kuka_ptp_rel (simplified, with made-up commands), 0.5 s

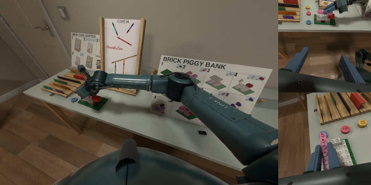R joints 80 -7 -89 71 -119 38 25, 506 270 98, 36 72 -59, 89 -45 -1, 14. L joints 55 145 -72 116 -13 63 -88, 229 472 223, 59 -49 -64, -64 -76 -1, 73. Torso joints 257. Base. Head -5 43. Camera 112 -7 440, 73 -6 -68, -9 -100 0

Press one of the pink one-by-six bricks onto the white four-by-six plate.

R: PTP_REL {A1 -0.51, A2 -0.11, A3 -0.29, A4 -0.30, A5 -0.43, A6 -0.41, A7 0.03}
R: GRIP(0.4)
